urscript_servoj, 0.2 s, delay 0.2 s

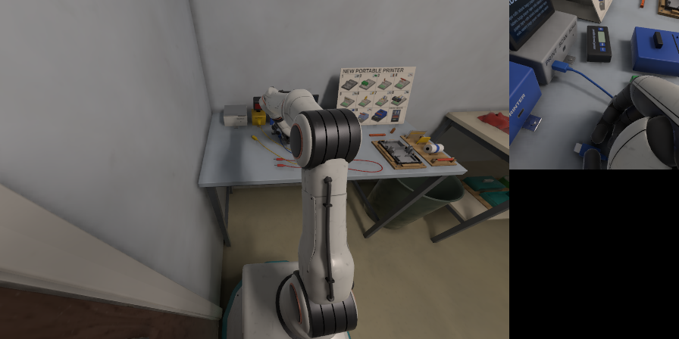R joints -5 29 83 -50 64 106, 782 -28 7, 42 21 -88, -2 -97 -24, 1, tips 25 50 155, 26 83 156, 9 61 104, -14 57 93, -30 57 84. Torso joints 346. Base. Camera 21 152 562, 68 -4 -73, -5 -100 0
servoj([-0.0826, 0.4977, 1.4525, -0.8753, 1.1130, 1.8429])
rq_move(254)
set_thumb([0.025, 0.050, 0.155])
set_index([0.026, 0.083, 0.156])
set_middle([0.009, 0.061, 0.104])
set_ring([-0.014, 0.057, 0.093])
set_little([-0.030, 0.057, 0.084])
set_torso([0.346])
set_base([0.000, 0.000, 0.0000])

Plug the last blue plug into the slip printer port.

servoj([-0.1450, 0.5288, 1.4424, -1.0563, 1.1937, 1.9186])
rq_move(250)
set_thumb([0.024, 0.049, 0.156])
set_middle([0.009, 0.062, 0.106])
set_ring([-0.014, 0.057, 0.094])
set_little([-0.030, 0.055, 0.084])
set_base([0.000, 0.000, 0.0001])
